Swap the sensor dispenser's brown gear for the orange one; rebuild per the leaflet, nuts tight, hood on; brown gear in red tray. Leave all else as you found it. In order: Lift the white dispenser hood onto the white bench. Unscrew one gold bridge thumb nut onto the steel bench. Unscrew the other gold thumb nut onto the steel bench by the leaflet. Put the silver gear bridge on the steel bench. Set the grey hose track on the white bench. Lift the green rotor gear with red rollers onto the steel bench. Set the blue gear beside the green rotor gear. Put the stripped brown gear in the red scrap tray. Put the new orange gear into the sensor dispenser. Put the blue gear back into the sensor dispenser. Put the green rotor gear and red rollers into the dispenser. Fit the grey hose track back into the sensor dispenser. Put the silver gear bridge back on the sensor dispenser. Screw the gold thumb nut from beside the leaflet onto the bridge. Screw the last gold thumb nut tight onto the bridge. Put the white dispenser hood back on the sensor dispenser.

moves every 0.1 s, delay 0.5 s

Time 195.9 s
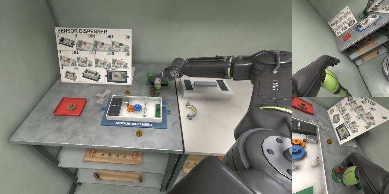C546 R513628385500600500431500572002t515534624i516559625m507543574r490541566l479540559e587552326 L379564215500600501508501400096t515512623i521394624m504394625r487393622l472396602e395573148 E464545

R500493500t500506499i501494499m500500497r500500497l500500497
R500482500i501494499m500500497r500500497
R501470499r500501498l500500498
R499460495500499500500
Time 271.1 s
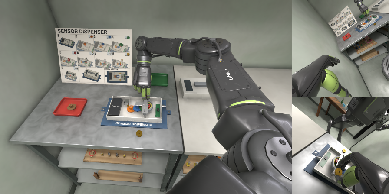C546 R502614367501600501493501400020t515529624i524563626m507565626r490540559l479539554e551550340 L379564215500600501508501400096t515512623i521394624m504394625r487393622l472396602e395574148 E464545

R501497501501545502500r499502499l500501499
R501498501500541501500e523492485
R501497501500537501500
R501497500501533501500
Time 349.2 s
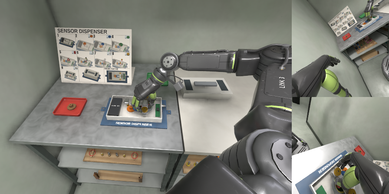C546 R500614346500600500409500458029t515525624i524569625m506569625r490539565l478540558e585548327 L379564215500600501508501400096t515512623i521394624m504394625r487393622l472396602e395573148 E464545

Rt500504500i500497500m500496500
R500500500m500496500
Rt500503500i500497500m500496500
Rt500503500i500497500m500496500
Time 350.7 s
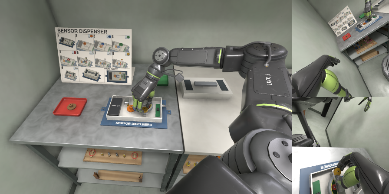C546 R500614346500600500425500434020t515530624i524566625m507563625r490540564l479539557e579549331 L379564215500600501508501400096t515512623i521394624m504394625r487393622l472396602e395573148 E464545

R501499498499537501500t506510497i499494498l500501498
R500499498499535500500t507511497i499493498m500495499r499501498
R499500498499534500500m500495498l500501499
R499500498499535500500t509511498r500501499l500501499
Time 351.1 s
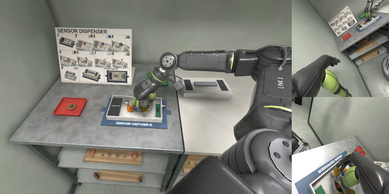C546 R500614346501600500404501472019t512530624i524565625m507562625r491540560l479540555e588549326 L379564215500600501508501400096t515512623i521394624m504394625r487393622l472396602e395573148 E464545

R499500496499536500500t510511498m500497499r500501499
R499501497500537500500
R498502498500542500500e477499519
R498503498499546500500t509505499i499496499m500497499r500501500
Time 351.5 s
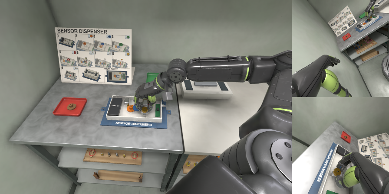C546 R501614346501600500404501527016t510531623i524564625m506561625r490540558l479541552e594549321 L379564215500600501508501400096t515512623i521394624m504394625r487393622l472396602e395573148 E464545

R498504498499549500500t505504499i499498500r500501501l500500501e455499530
R498505499499551499500e447501530
R499505500499552499500t504503500i500499500m500496498r500500501l500499501e444502526
R500505499498553499500e446504520
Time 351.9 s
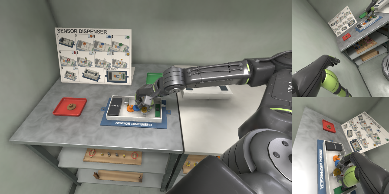C546 R501613346500600500431500573015t510532624i524563625m506561625r490541556l478541551e592550322 L379564215500600501508501400096t515512623i521394624m504394625r487393622l472396602e394573148 E464545

R499506499498553499500t507504499i500498499m500495498l501500500e448503515
R498506499498551499500r499501499l501501499e453491511 Le500501500
R499505499499541499500e464482506
R499505499499530499500e475485503
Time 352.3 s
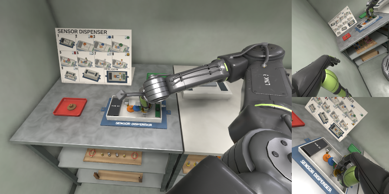C545 R500613346499600500496500600009t510536622i523560625m506561625r490542557l478542552e575549333 L379564215500600501508501400096t515512623i521394624m504394625r487393622l472396602e395574149 E464545

R499505499499517499500e484492501
R499505500e494499501
Re496501500
hold
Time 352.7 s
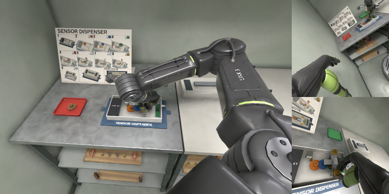C545 R500613346499600500567501574007t506538621i524559624m506561625r490542557l479541552e556548340 L379564215500600501508501400096t515512623i521394624m504394625r487393622l472396602e395574149 E464545

hold
R499502500r500500499l500500499
R500500500t507499501i500503501m500498499r500499501l500499501e499495500
R500499500t506492502i500508501m500504499r501498504l500498504e499493500
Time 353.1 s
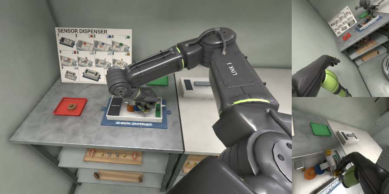C545 R501613346500600501585499553008t507538621i524559624m506562625r490543557l479542552e549543341 L379564215500600501508501400096t515512623i521394624m504394625r487393622l472396602e395573149 E464545

R500499500t504487503i500512502m500509500r500499505l500499505e498494500
R500498500t502486502m500509500r500499504l500499504e499495500
R501496500e498494499
R501489500t500497500r500500502l501500502e499488498
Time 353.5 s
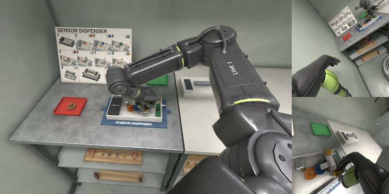C545 R500612346500600501585500552008t509537621i524559624m506562625r490543557l478542551e549542340 L379563215500600501508501400096t515512623i521394624m504394625r487393622l472396602e394573149 E464545

R503483501500499500500r500500502e503483497
R515485507500495500500r500500502l501500502e519488496
R528493516500491500500r500500502e535495494
R540497523500487500500r500500502e550501490
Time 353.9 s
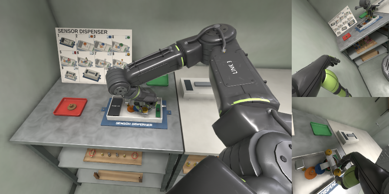C546 R500613345500600500585500553030t515525624i524570626m506570625r490541561l478540556e549540340 L379564215500600501508501400096t515512623i521394624m504394625r487393622l472396602e395574148 E464545

R545498526500485500500e559509485
R548499528501484500500
R548499528501484500500
R547498528501484500500
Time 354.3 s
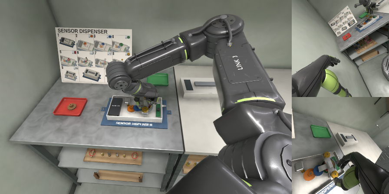C546 R503607347500600500583500555034t515522624i524571626m506572625r490541564l479540558e552535339 L379564215500600501508501400096t515512623i521394624m504394625r487393622l472396602e395573148 E464545

R546499528501484500500
R547499528501484499500
R548499528501484499500
R548499528501484500500
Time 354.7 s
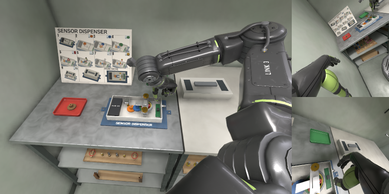C546 R521607357500600499570500572034t515522624i524571626m506572625r490541566l479540559e576538332 L379564215500600501508501400096t515512623i521394624m504394625r487393622l472396602e395574148 E464545

R547498529501484500500
R546498528501484500500
R546499528501484500500
R546498528502484500500e509510483
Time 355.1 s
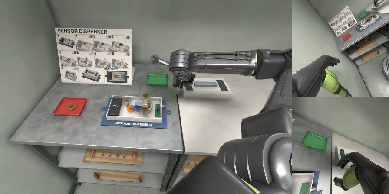C546 R539607368500600499553501585034t515522624i524571626m506572625r490541566l479540559e598547317 L379564215500600501508501400096t515512623i521394624m504394625r487393622l472396602e395574148 E464545

R544499527502485500500e505508490
R532505520501489499500
R518510512501493499500
R507507506
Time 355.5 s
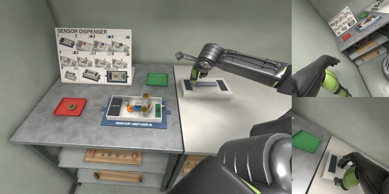C546 R559606379500600499531501595034t515522624i524571626m506572625r490541566l479540559e608555303 L379564215500600501508501400096t515512623i521394624m504394625r487393622l472396602e394574148 E464545

hold
R499499500500500500500
hold
hold
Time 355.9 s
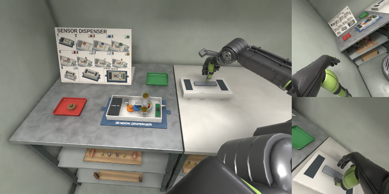C546 R580607391500600500507500600034t515522624i524571626m506572625r490541566l479540559e611557299 L379563215500600501508501400096t515512623i521394624m504394625r487393622l472396602e394573148 E464545

hold
hold
R498500500
R497500500
hold
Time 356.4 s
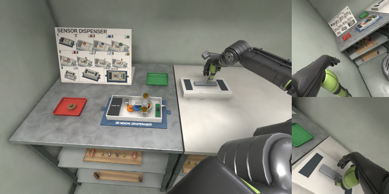C546 R582609393500600500504500600034t515522624i524571626m506572625r490541566l479540559e611557299 L379563215500600501508501400096t515512623i521394624m504394625r487393622l472396602e394573148 E464545

R498499500
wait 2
Rt500498500i500502499m500502500
hold
Ri500502500
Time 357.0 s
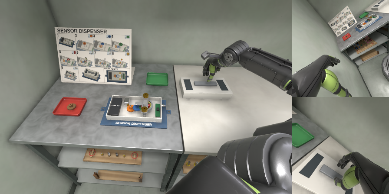C546 R581609393500600500504500600034t515522624i524571626m506572625r490541566l479540559e611557299 L379563215500600501508501400096t515512623i521394624m504394625r487393622l472396602e394573148 E464545

hold
R500502500
R501508499
R501512498500499500500
R501512499
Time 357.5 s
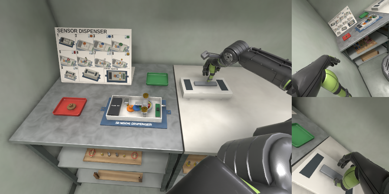C546 R581609393500600500504500600037t515521624i524572625m506573625r490541566l479540559e611557299 L379563215500600501508501400096t515512623i521394624m504394625r487393622l472396602e394573148 E464545

R501511499
R500510500
R499509500
R499508500
R499505500
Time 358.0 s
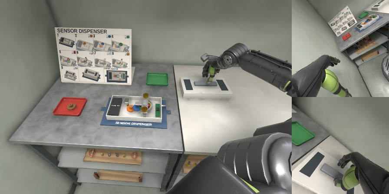C546 R582612392500600500504500600038t515520624i524574625m507574625r490541566l479540559e611557298 L379564215500600501508501400096t515512623i521394624m504394625r487393622l472396602e394573148 E464545

R500502500
hold
hold
hold
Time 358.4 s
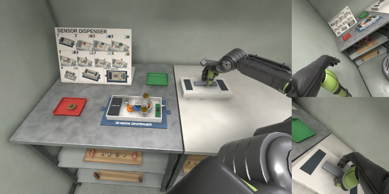C546 R582617392500600500504500600038t515520624i524573625m507574625r490541566l479540559e611557299 L379563215500600501508501400096t515512623i521394624m504394625r487393622l472396602e394573148 E464545

Rt500505500i500495500m500496500
hold
Rt500505500i500495500m500496500
Rt500504500i500495500m500496500
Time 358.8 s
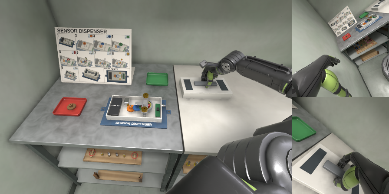C546 R582619392500600500504500600038t515520624i524573625m507574625r490541566l479540559e611556299 L379563215500600501508501400096t515512623i521394624m504394625r487393622l472396602e394573148 E464545

Rt500504500i500499500m500496500
Rt500504500m500496500
Rt500502500i500497500m500499500
Rt500507498i500494499m500497499r500500499l500500499
Rt501513496i499492498m499494497r500500497l500500497
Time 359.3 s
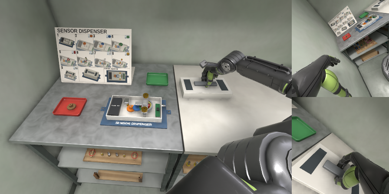C546 R582619392500600500504500600029t515525624i524569626m506570625r490541566l479540559e611556299 L379563215500600501508501400096t515512623i521394624m504394625r487393622l472396602e394573148 E464545

Rt501514496i499492498
R499498500t501515496i499492498m500493498r500500497l501501498
R499494500r500500497l501501498
R499485500l501501498
R499472500i499492498r500500497l500500498
R497460499e501504497
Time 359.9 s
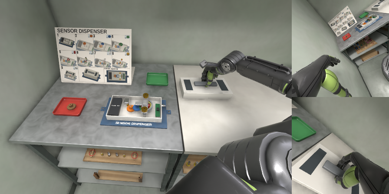C546 R582619392500600500504500600024t515528624i524566626m506567625r490541564l479540558e611556299 L379563215500600501508501400096t515512623i521394624m504394625r487393622l472396602e394573148 E464545

R492453497r500501497l500500498e499504501
R482457493
R468471488
R457485484t502515496r500501498l500501499
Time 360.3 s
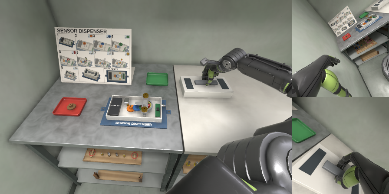C546 R582615392500600500504500600023t515528624i524566626m507566625r490541561l479541555e611557298 L379563215500600501508501400096t515512623i521394624m504394625r487393622l472396602e394573148 E464545

R451494482499500500500
R450498481
R451500481
R452500482
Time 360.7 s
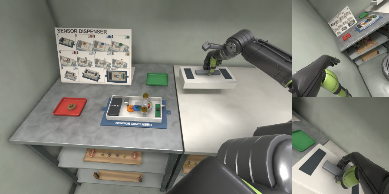C546 R577597390500600500504500600023t515528624i524566626m507566625r490541557l479541552e611558298 L379564215500600501508501400096t515512623i521394624m504394625r487393622l472396602e394573148 E464545

R451500481499501500500
R451499481
R451499481
R451499482e474482526
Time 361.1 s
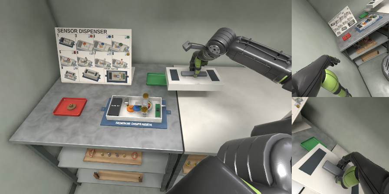C546 R559595383500600500504500600023t515528624i524566626m507566625r490542556l478542551e609555302 L379564215500600501508501400096t515512623i521394624m504394625r487393622l472396602e394573148 E464545

R452499482
R452498482500501500500
R452501480499501500500
R452500481
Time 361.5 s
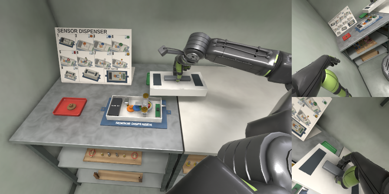C546 R535595374500600500505500600023t515528624i524566626m507566625r490542556l478542551e602549312 L379564215500600501508501400096t515512623i521394624m504394625r487393622l472396602e394573148 E464545

R452500481e455483522
R456505483
R463517485499501501500
R475524489
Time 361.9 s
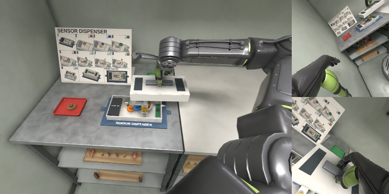C546 R514595367501600500506500600023t515528624i524566626m507566625r490542556l478542551e589542324 L379564215500600501508501400096t515512623i521394624m504394625r487393622l472396602e394573148 E464545

R489522496
R498515499
hold
hold
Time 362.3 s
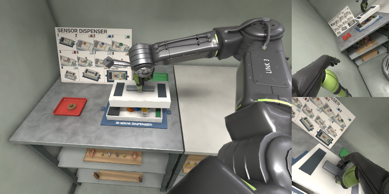C546 R496596360501600500506500600023t515528624i524566626m507566625r490542556l478542551e570535334 L379564215500600500508500400096t515512623i521394624m504394625r487393622l472396602e395573148 E464545

Rt503515496r499501500l500500499
R501499500
hold
hold
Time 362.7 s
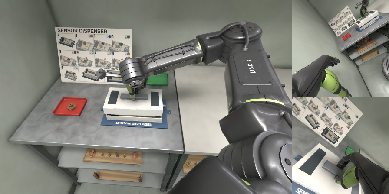C546 R489606357500600499507501600023t515528624i524566626m507566625r490542556l478542551e561538337 L379564215500600501508501400096t515512623i521394624m504394625r487393622l472396602e395573148 E464545

hold
hold
R503498500
hold
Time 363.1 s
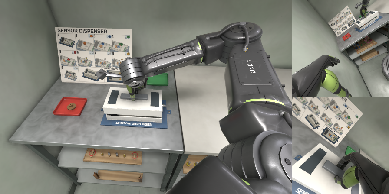C546 R489606357500600499507501600023t516528624i524566626m507566625r490543556l478542551e561538337 L379564215500600501508501400096t515512623i521394624m504394625r487393622l472396602e395573148 E464545

hold
hold
hold
hold
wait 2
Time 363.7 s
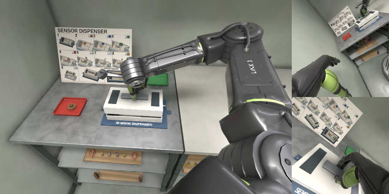C546 R489606357500600499507501600023t516528624i524566626m507566625r490543556l478542551e562538337 L379564215500600501508501400096t515512623i521394624m504394625r487393622l472396602e395573148 E464545

hold
R502501498502500499500
R503502497
R502505498502500499500
R502508500t501515496
R501509500e498501501
R501507500e499500501
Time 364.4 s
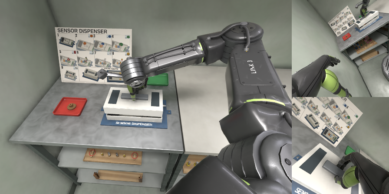C546 R489606357500600500507500600023t516528624i524566626m507566625r490543556l478542551e562538337 L379564215500600501508501400096t515512623i521394624m504394625r487393622l472396602e395573148 E464545

R502508499499500500500e499502501
R502511499
R502512500
R502513500
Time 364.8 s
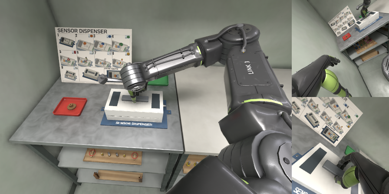C546 R490609357501600503507497600023t516528624i524566626m507566625r490543556l478542551e561540338 L379564215500600501508501400096t515512623i521394624m504394625r487393622l472396602e395573148 E464545

hold
hold
hold
R502507499
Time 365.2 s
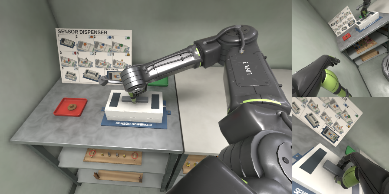C545 R489610357500600503507497600023t516528624i524566626m507566625r490543556l478542551e560540339 L379565215500600501508501400096t515512623i521394624m504394625r487393622l472396602e395574149 E464545

R502502499
R502498499
R502495499
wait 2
R502496499
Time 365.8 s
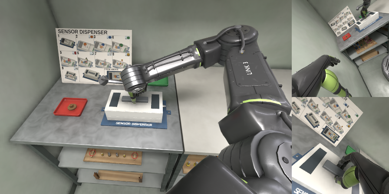C545 R490610357500600503507497600023t516528624i524566626m507566625r490543556l478542551e561540338 L379565215500600501508501400096t515512623i521394624m504394625r487393622l472396602e395574149 E464545

Rt500514496i498491497
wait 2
Rt500507498i500495499m499496498
Rt501500500i501500500m500499500
Rt500498500i500502500m500502500
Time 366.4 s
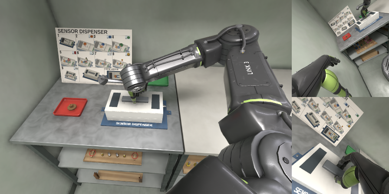C546 R490610356501600502507498600023t516528624i524567626m507567625r490543556l478542551e561540337 L379565215500600500508500400096t515512623i521394624m504394625r487393622l472396602e395574148 E464545

Rt500496500i499504500m500504500
R501498500t499490500i499510500m500510500r500499502l500499501
Rt499483500i500516500m500516500r500500504l501498505
Rt499486500i500512500m500512500r500499504l501499504
Ri500506499r501497504l501498504
Rr500498504l500499504
Rr500499505l500500504
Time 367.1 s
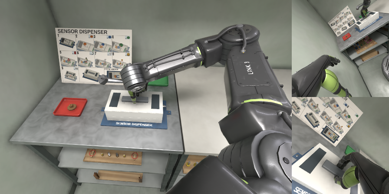C546 R490609357501600502507498600028t517526624i524570626m507570626r490543556l478542551e561540338 L379565215500600501508501400096t515512623i521394624m504394625r487393622l472396602e395574148 E464545

R501493500
R501482500
R507471497l501500501
R517464493e521486491
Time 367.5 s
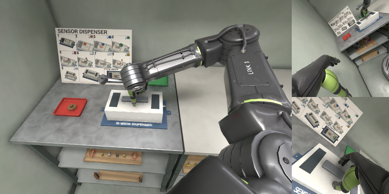C546 R490609357501600502507498600059t515510624i524584626m507584626r490541561l478539555e561540338 L379565215500600501508501400096t515512623i521394624m504394625r487393622l472396602e395574148 E464545

R527463488e530488487
R536469484e538494483
R540472483
R541474483
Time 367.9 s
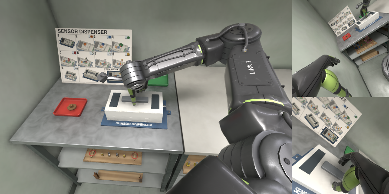C546 R490607357501600502507498600060t515509624i524585625m507584626r490540566l478539559e562539337 L379565215500600501508501400096t515512623i521394624m504394625r487393622l472396602e395574148 E464545

R536478485
R527483489500500499500
R516490494
R506496498
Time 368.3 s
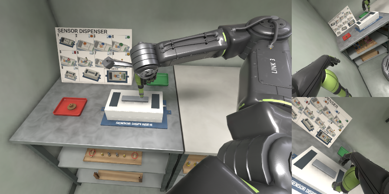C546 R498592353501600502507498600060t515509624i524585625m507585626r490540566l479539560e574534332 L379564215500600501508501400096t515512623i521394624m504394625r487393622l472396602e395573148 E464545

R501499500
hold
hold
hold
